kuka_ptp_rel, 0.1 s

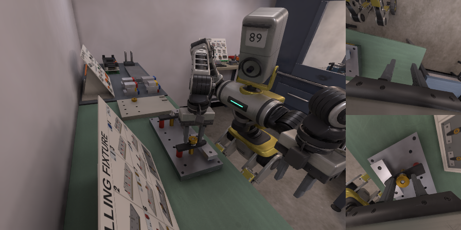R joints 139 -12 -127 72 -26 76 165, 409 86 70, 0 0 -100, 95 -31 0, 42. L joints 151 75 -118 107 -66 115 29, 329 376 119, 0 0 -100, 8 100 0, 42. Torso joints 240. Base. Camera 722 474 449, -43 -75 -50, -88 47 6

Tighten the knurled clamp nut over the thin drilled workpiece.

R: PTP_REL {A1 -0.51, A2 0.30, A3 0.66, A4 -0.08, A5 -0.87, A6 0.32, A7 -2.75}
